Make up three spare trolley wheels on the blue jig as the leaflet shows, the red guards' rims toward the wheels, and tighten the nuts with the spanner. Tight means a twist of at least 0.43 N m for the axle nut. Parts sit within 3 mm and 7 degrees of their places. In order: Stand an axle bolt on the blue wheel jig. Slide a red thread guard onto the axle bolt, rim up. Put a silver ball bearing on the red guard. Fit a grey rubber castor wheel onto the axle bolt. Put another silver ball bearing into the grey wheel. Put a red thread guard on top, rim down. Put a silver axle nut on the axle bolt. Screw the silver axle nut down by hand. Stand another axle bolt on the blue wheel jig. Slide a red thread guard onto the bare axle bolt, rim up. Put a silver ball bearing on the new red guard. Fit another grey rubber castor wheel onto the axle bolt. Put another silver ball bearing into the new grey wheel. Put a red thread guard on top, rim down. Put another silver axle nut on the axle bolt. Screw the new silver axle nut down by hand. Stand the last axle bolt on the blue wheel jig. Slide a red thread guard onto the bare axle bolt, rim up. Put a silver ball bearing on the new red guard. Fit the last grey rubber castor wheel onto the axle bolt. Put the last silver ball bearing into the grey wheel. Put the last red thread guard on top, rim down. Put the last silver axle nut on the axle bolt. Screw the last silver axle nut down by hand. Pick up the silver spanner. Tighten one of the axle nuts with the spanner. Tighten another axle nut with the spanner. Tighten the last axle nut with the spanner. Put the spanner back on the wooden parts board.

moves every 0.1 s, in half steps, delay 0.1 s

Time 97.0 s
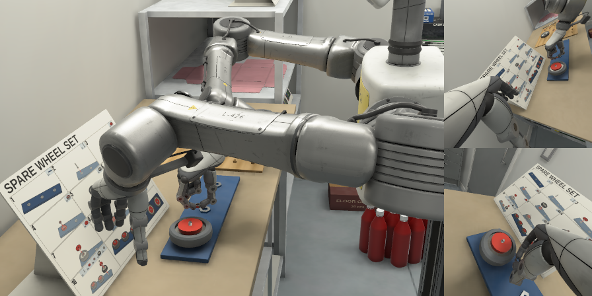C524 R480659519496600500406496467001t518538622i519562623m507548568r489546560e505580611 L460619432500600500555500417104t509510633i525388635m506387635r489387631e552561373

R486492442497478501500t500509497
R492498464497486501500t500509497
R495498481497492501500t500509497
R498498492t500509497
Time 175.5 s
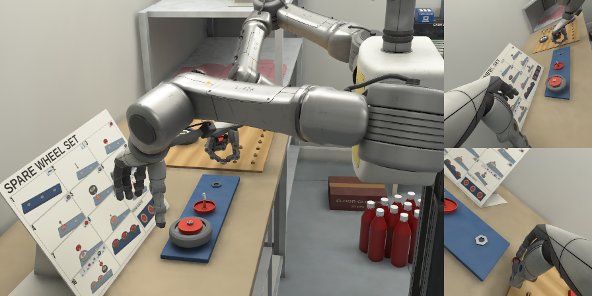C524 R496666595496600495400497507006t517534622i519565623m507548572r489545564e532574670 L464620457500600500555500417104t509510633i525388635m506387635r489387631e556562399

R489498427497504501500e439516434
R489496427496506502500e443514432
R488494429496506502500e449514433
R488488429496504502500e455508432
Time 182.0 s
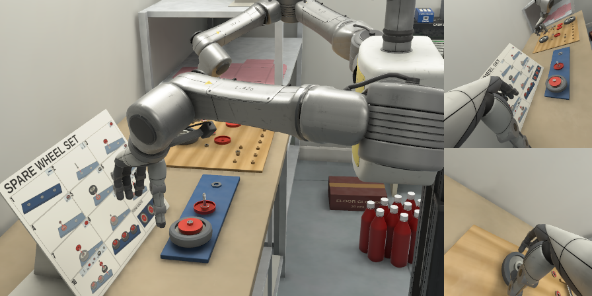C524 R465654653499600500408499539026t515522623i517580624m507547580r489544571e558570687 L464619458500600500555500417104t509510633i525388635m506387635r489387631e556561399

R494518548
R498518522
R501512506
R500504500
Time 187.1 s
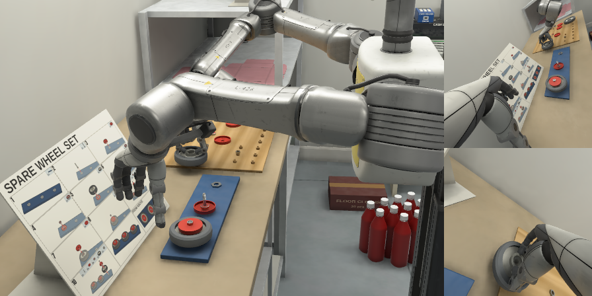C524 R473664606502600501405501532015t516529622i518572623m507548567r489546560e531575668 L464620458500600500555500417104t509510633i525388635m506387635r489387631e556562399

R520498407499494497500t501512496
R520498407501494498500t501512496
R519492408501496498500t501512496
R519486408498496499500t501512497
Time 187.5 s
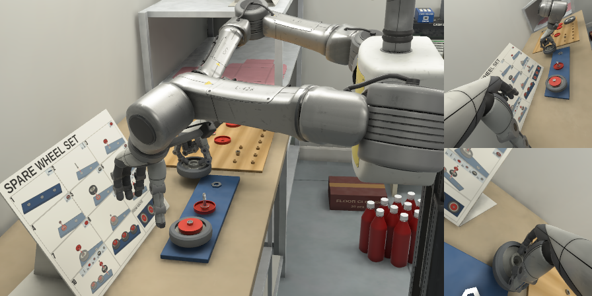C524 R477664586503600501404502528015t516529622i518572623m507548567r489546560e520576655 L464620457500600500555500417104t509510633i525388635m506387635r489387631e556562399

R520476411498494499500t501512497
R519466413499494497500t501512497
R519458416499494497500t501512496
R518454417t501512496
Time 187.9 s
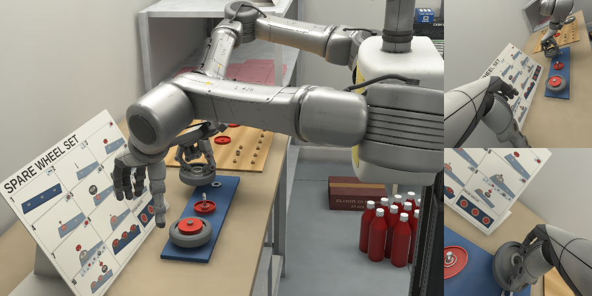C524 R480658568504600501403504525015t516529622i518572623m507548567r489546560e513574642 L464620457500600500555500417104t509510633i525388635m506387635r489387631e556562399

R517458416500496500500t501512496
R518468414499496497500t501512497
R517480419499494497500t501512497
R516492432t501512496
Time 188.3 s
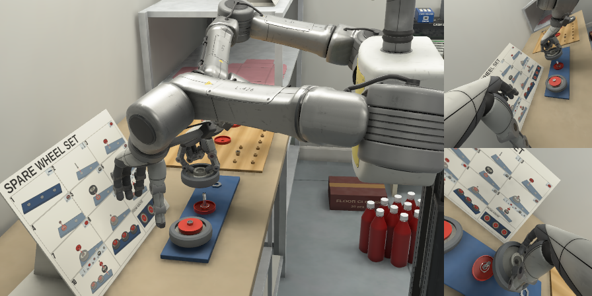C524 R483652550506600501403505522015t516529622i518572623m507548567r489546560e508571627 L464620457500600500555500417104t509510633i525388635m506387635r489387631e556562399

R512496451t501512496i502488496
R509498470t501512496
R505498484t501512497
R503498495499498502500t501512497
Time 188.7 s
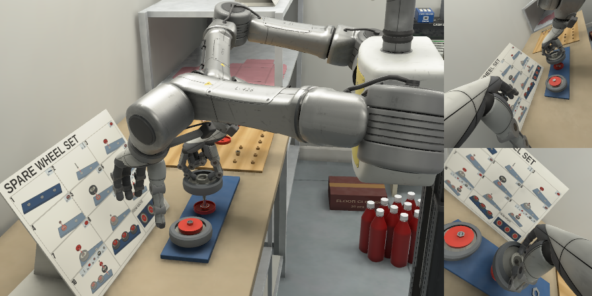C524 R484651542506600501402505521015t516529622i518572623m507548567r489546560e506571619 L464620457500600500555500417104t509510633i525388635m506387635r489387631e556562399

R503498499t501512497
Rt501512496
R503498499t501512496
Rt501512496
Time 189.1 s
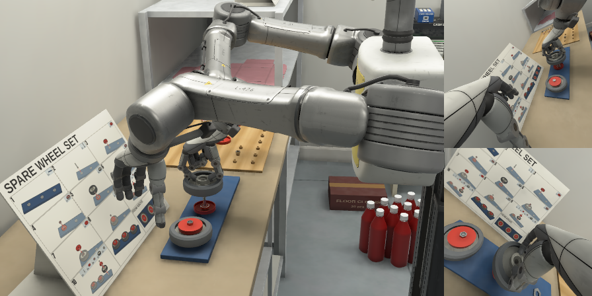C524 R484652542505600501402505520015t516529622i518572623m507548567r489546560e506571619 L464620458500600500555500417104t509510633i525388635m506387635r489387631e556562399

Rt501512497
Rt501512497
Rt501512496
Rt501512496
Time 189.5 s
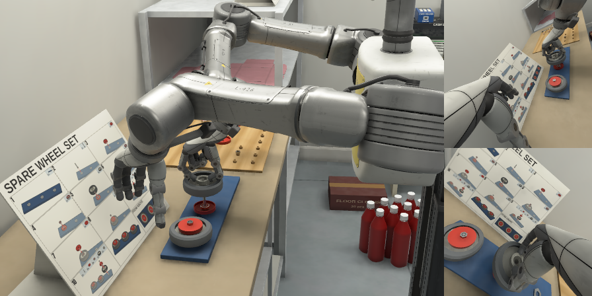C524 R484652542505600501402505520015t516529622i518572623m507548567r489546560e506571619 L464620457500600500555500417104t509510633i525388635m506387635r489387631e556562399

Rt501512496
R502496504t501512496
Rt501512496
Rt501512497
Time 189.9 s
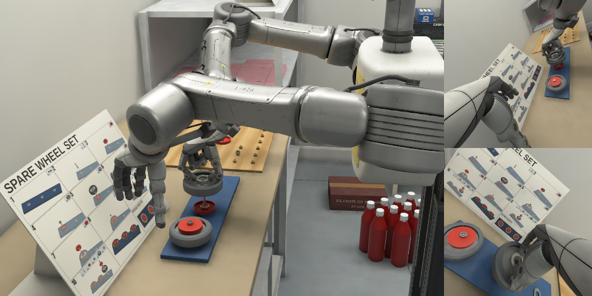C524 R484651542505600501402505520015t516529622i518572623m507548567r489546560e506571619 L464620457500600500555500417104t509510633i525388635m506387635r489387631e556562399

Rt501512497
Rt501512497
R503500502t501512496
R504508500t501512496
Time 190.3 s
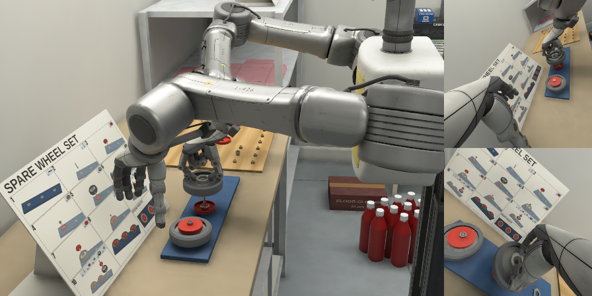C524 R484651542505600501402505520015t516529622i518572623m507548567r489546560e506571619 L464620457500600500555500417104t509510633i525388635m506387635r489387631e556562399

R504518500501500498500t501512496
R503522502t501512496
R502520501t501512496
R502516501t501512496
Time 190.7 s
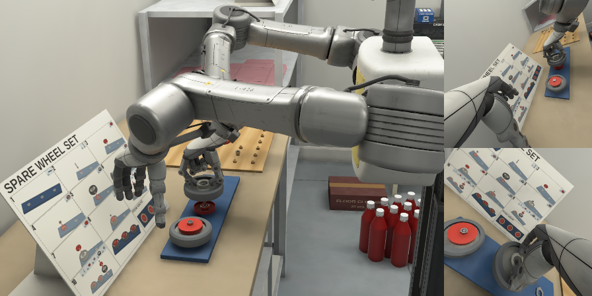C524 R485656542506600501402506520015t516529622i518572623m507548567r489546560e505574618 L464620457500600500555500417104t509510633i525388635m506387635r489387631e556562399

R502516501t501512496
R503526502t501512497
R503536502t501512497
R503534502t501512496
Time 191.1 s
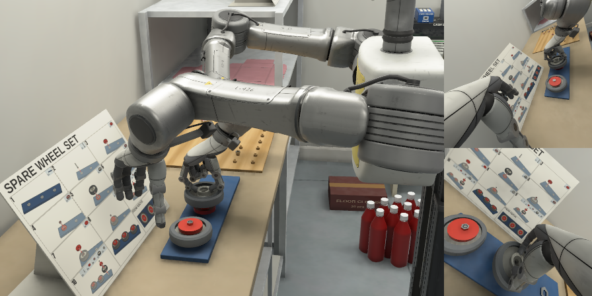C524 R485662542506600502402506520015t516529622i518572623m507548567r489546560e505578617 L464620457500600500555500417104t509510633i525388635m506387635r489387631e556562399

R502522501t501512496
Rt501512496
Rt501512496
Rt501512496
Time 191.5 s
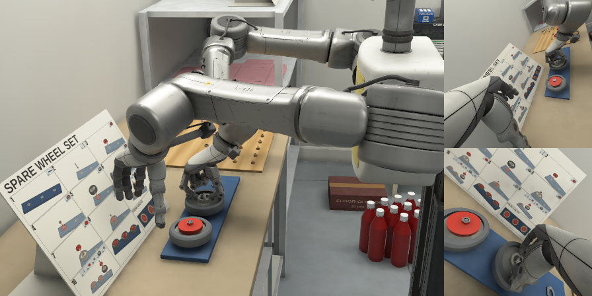C524 R485665542506600501402505520015t516529622i518572623m507548567r489546560e504580617 L464620457500600500555500417104t509510633i525388635m506387635r489387631e556562399

R502498501t501512496
Rt501512496
Rt501512496
Rt500506498i501494498
R503498502500502500500t500500501i500499500
Rt500499500i500501500
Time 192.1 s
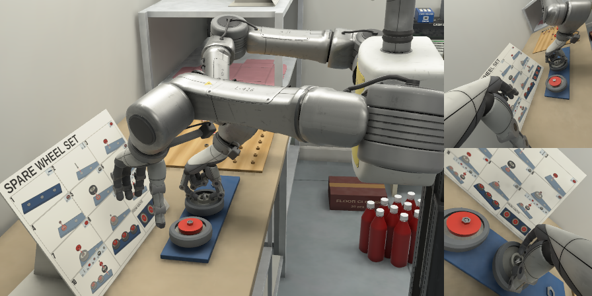C524 R485665542506600501402505521016t516528622i518573624m507548567r489546560e504580617 L464620457500600500555500417104t509510633i525388635m506387635r489387631e556562399

hold
Rt500500499i500501499
R502498501t500499500i500501500
R502496501t499496500i499504500
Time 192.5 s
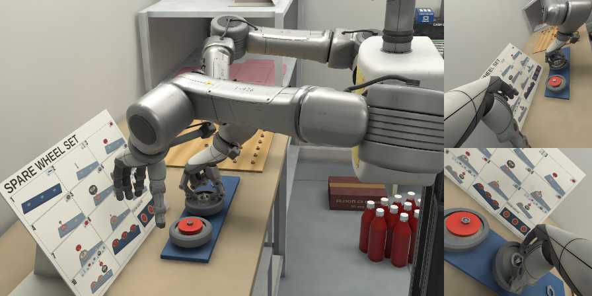C524 R485665542506600501402505521018t516527622i518575623m507548567r489546560e504580617 L464620457500600500555500417104t509510633i525388635m506387635r489387631e556562399

R502494501
R501486506t500498500
R503474511
R503466533m500499504r500499503
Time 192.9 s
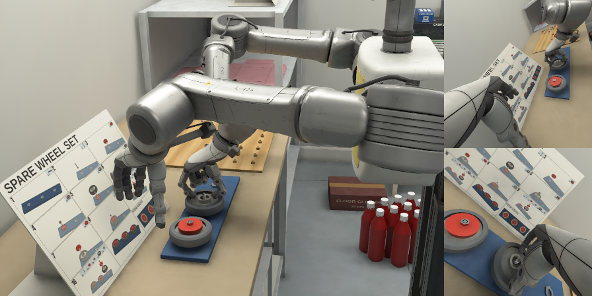C524 R485662543506600501402505521023t515524622i517578624m507548567r489546560e505578618 L464620457500600500555500417104t509510633i525388635m506387635r489387631e556562399

R503464568m500499506r500499506
R503470598499502502500m500500507r500499506
R504482615499504502500m500500507r500499506
R505494618499508502500m500500506r500499505
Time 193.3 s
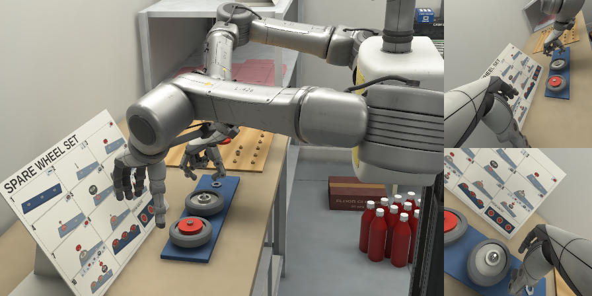C524 R485657560505600501403504522022t515524622i517578624m507547576r489545567e510573635 L464619458500600501555500417104t509510633i525388635m506387635r489387631e556562399

R503498617502510501500r500499504
R504500615502510501500m500500502r500499502
R504498615502508501500
R505498618501508503500
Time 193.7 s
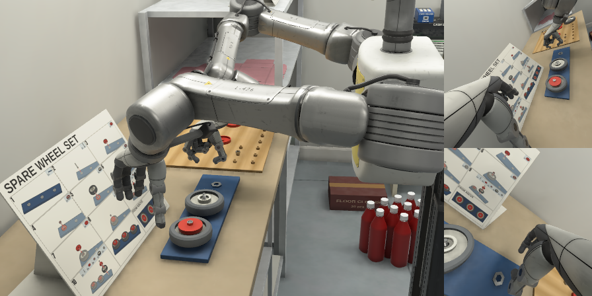C524 R485657584504600500404503528022t515524622i517578624m507547580r489544571e521571656 L464620457500600501555500417104t509510633i525388635m506387635r489387631e556562399

R504498620501510503500
R503498617501510503500
R503498617502510501500
R505500618502508501500
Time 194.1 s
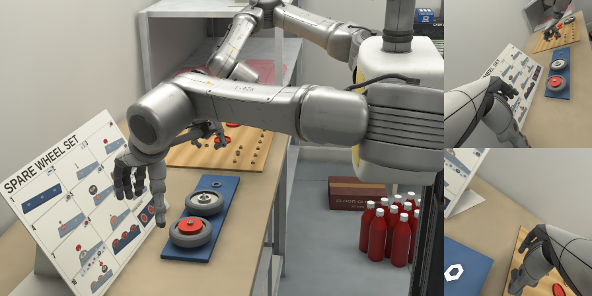C524 R486657608502600500406502535022t515524622i517578624m507547580r489543571e538570673 L464619458500600501555500417104t509510633i525388635m506387635r489387631e556562399

R503498617501508503500e586490563
R503498617501510503500
R503498617501510503500
R505500618501510503500
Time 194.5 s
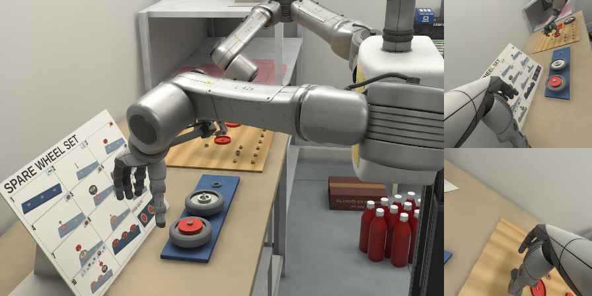C524 R486657632501600501408500540022t515524622i517578624m507547580r489543571e556568685 L464620458500600501555500417104t509510633i525388635m506387635r489387631e556561399

R504498620501510503500
R505500618501508503500
R503502617501508503500
R502508607501506503500e556498516
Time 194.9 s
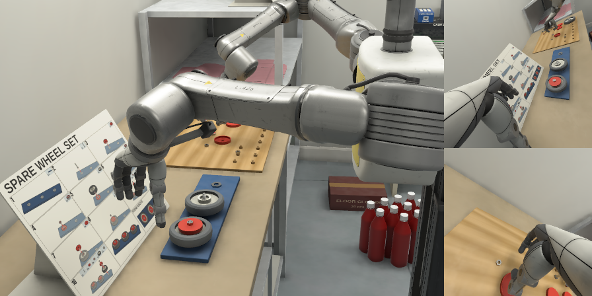C524 R487657656499600501411499546022t515524622i517578624m507547580r489543571e573569692 L465619458500600500555500417104t509510633i525388635m506387635r489387631e556561399

R504518592
R502524565
R502522534
R502516513
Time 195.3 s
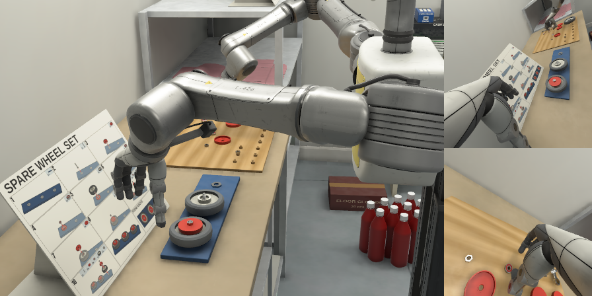C524 R487661670499600501412499547022t515524622i517578624m507547580r489543571e579570694 L464619458500600500555500417104t509510633i525388635m506387635r489387631e556562399

R502510504
hold
hold
hold
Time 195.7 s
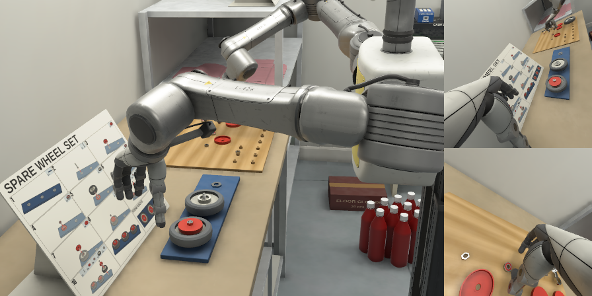C524 R487663670499600501412498547022t515524622i517578624m507547580r489543571e579570694 L464619458500600500555500417104t509510633i525388635m506387635r489387631e556562399

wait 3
R501500498
R499500497
R501498498
hold
hold
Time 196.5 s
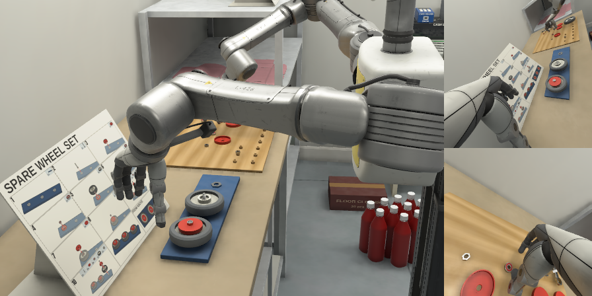C524 R487663670499600501412498547022t515524622i517578624m507547580r489543571e578570694 L464619458500600500555500417104t509510633i525388635m506387635r489387631e556562399

R503512499
R500526500
R500542500
R502548501
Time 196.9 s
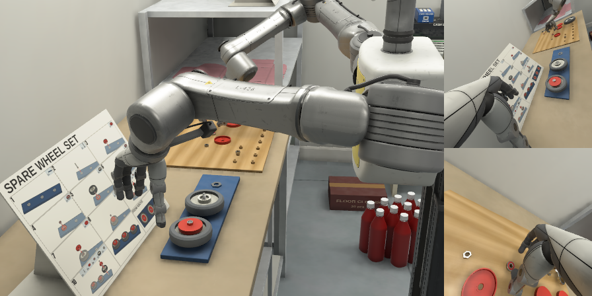C524 R487668670499600501412498547022t515524622i517578624m507547580r489543571e576572694 L464619458500600500555500417104t509510633i525388635m506387635r489387631e556562399

R502540501
R502526501
R503510499
R503504499
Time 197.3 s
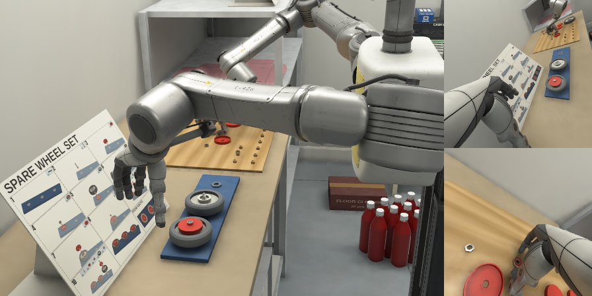C524 R487674670499600501412498547022t515524622i517578623m507547580r489543571e574575694 L464619458500600500555500417104t509510633i525388635m506387635r489387631e556562399

hold
Ri500499500
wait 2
Rt500503500i500497500
Rt501504500i501495500
Rt501504500
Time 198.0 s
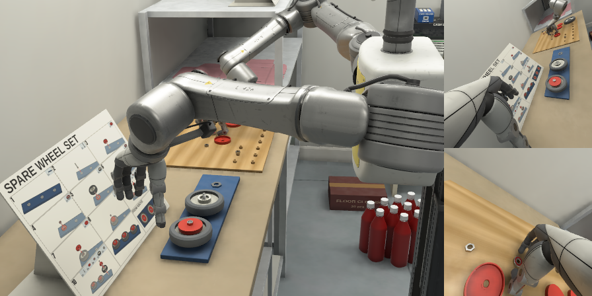C524 R487674670498600501412498547019t516526622i517575623m507547580r489543571e574575694 L464619458500600500555500417104t509510633i525388635m506387635r489387631e556562399

Rt501504500i501496500
Rt500504501i500496501
Rt501504501i500496501
Rt500504500i500496500
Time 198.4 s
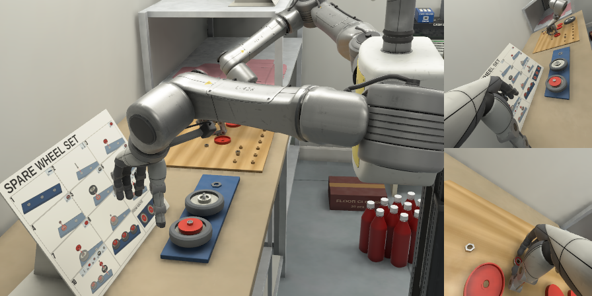C524 R487674670498600501412498547012t516531622i518571624m507547580r489543571e574575694 L465619458500600500555500417104t509510633i525388635m506387635r489387631e556562399

Rt501505500i501495500
Rt501505500i501495500
Rt500502500i500496500
Rt500502499i500498499
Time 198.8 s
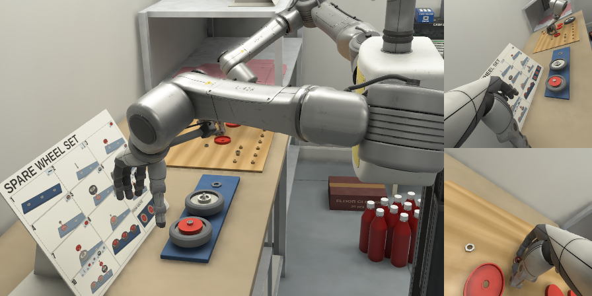C524 R487674670498600501412498547007t517534622i518567624m507547580r489543571e574575694 L464619458500600500555500417104t509510633i525388635m506387635r489387631e556562399

Rt500503498i500497498m500500497r500500497
hold
Rt500504499i500496499m500500496r500500497
Rt500504500m500500497r500500497
Rt500504500m500500497r500500497
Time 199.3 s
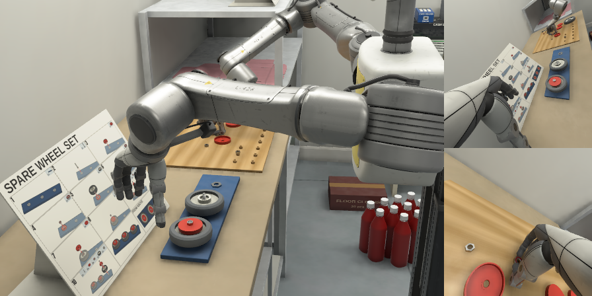C524 R487674670498600501412498547006t517535622i518567623m507547575r489544567e574575694 L464619458500600500555500417104t509510633i525388635m506387635r489387631e556562399

Rm500500497r500501497
R502496501
R502486501
R503478492t500503499
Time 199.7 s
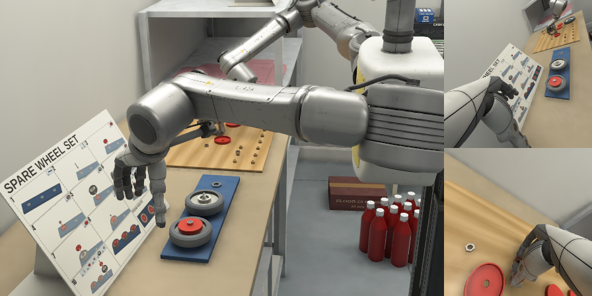C524 R487673670499600501412498547006t517535622i518567623m507547572r489544564e574575694 L464620458500600500555500417104t509510633i525388635m506387635r489387631e556562399

R501472475t500502499i500497499
R501474453m500500501r500500501
R501484434497498501500e469496490
R501494426497496501500e461498487
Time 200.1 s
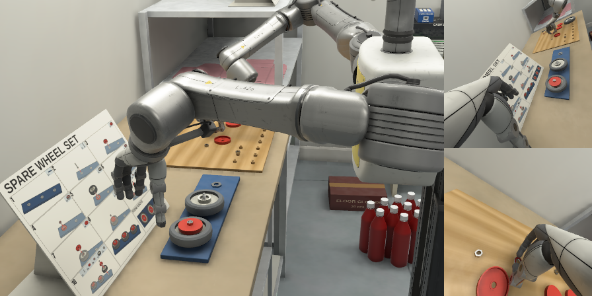C524 R487669662498600500412498547006t517535622i518566623m507547573r489544565e572573693 L465619458500600500555500417104t509510633i525388635m506387635r489387631e556562399

R501498423499494502500
R502498421499494502500
R502498421497496501500
R502498421497496501500
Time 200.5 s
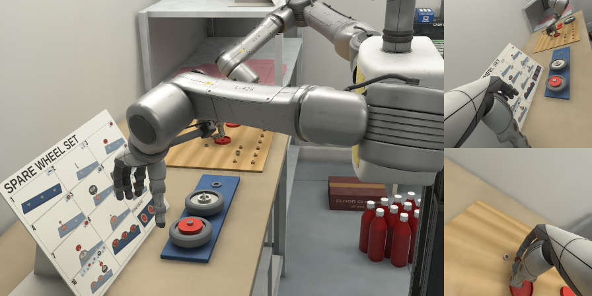C524 R486669646497600499410498543006t517535622i518566623m507547573r489545565e563574690 L464619458500600500555500417104t509510633i525388635m506387635r489387631e556562399

R502500424497494501500
R501498423497494501500t500504499
R501498423497494501500t500504499i501497499e442508469
R502498421499494502500t500504499m500500499r500500499
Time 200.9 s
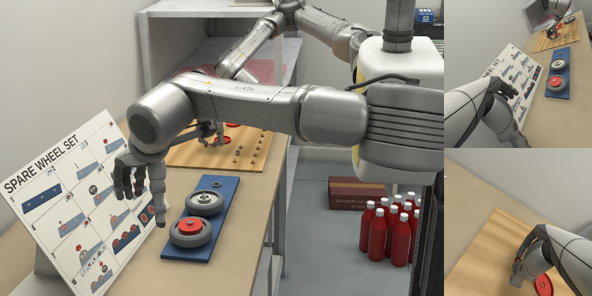C524 R486669630497600497408498540006t517535622i518567624m507547573r489545565e553576686 L464619458500600500555500417104t509510633i525388635m506387635r489387631e556562399

R503500422499494502500t500504499i501496499
R503500422497494501500t500504499r500501499
R501498423496496502500
R502498424496496502500
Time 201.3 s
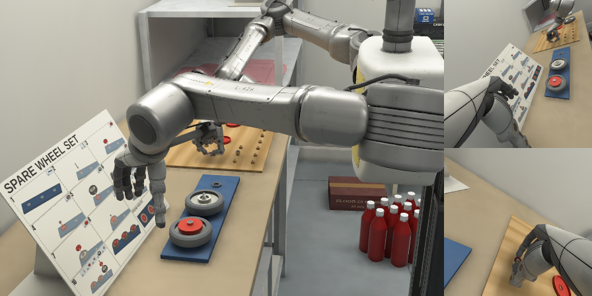C524 R486669614496600496407498537005t517535622i519567624m507547572r489545564e541579679 L464620458500600500555500417104t509510633i525388635m506387635r489387631e556562399

R502498424497494501500
R502500424499494502500
R501500423499494502500e441510443
R501498423496494502500
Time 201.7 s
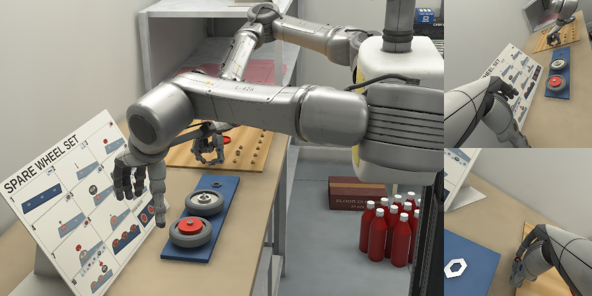C524 R486669598495600495406497533005t517535622i519567624m507547572r489545564e530582669 L464620458500600500555500417104t509510633i525388635m506387635r489387631e556562399

R501496423
R502494424497496501500
R502490424499494502500
R502484428498494503500
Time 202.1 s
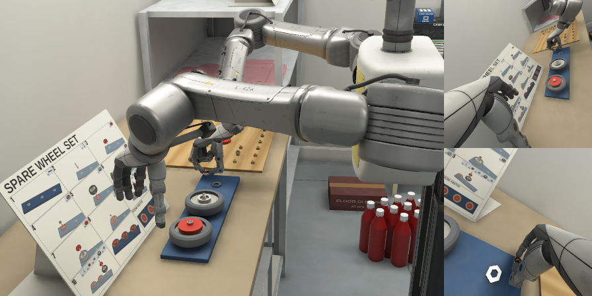C524 R485668582494600493405497530005t517535622i519567624m507547572r489545564e520584657 L464620457500600500555500417104t509510633i525388635m506387635r489387631e556561399

R502476428496494502500
R503468431497494501500
R503464431497494501500
R502464433
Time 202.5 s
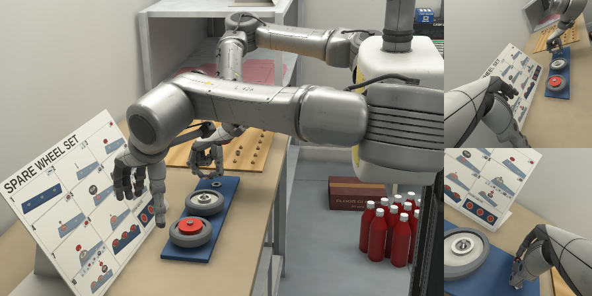C524 R485662567494599491404496526005t517535622i519567624m507547572r489545564e513582646 L464620457500600500555500417104t509510633i525388635m506387635r489387631e556561399

R503466431496496502500
R501472430496494502500
R502480428498494503500
R502490433499494502500
